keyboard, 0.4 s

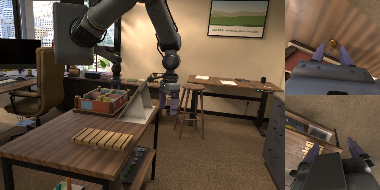R 127 300 934, 0 100 0, 36 0 -93, 94. L -215 486 1922, 0 100 0, 100 0 7, 49. Base. Camera 544, 1 25 97, 100 -5 0

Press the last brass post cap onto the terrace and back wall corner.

L> f2
